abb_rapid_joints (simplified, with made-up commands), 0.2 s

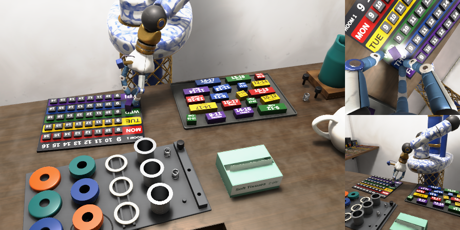R joints -75 65 -73 132 77 42 112, 430 15 53, 19 -30 -94, -93 -35 -7, 32, tips 0 -53 147, 8 5 147, -9 5 147. Torso joints 495. Base. Camera 1272 171 706, -75 -2 -66, -4 100 1
MoveAbsJ [-75.1,65.5,-73.4,131.9,77.4,41.5,111.6], v10, fine, tool0;
g_MoveTo 32.5;
Set_thumb [0.0,-52.6,146.7];
Set_index [8.3,5.2,147.0];
Set_middle [-9.0,5.2,146.7];
Set_torso [495.2];
Set_base [0.0,0.0,0.0];

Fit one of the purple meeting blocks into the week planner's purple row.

MoveAbsJ [-68.0,61.6,-72.1,129.4,75.4,46.6,105.2], v150, fine, tool0;
g_MoveTo 32.7;
Set_index [8.1,5.2,147.0];
Set_middle [-8.7,5.4,146.8];
Set_base [-0.1,-0.1,0.0];
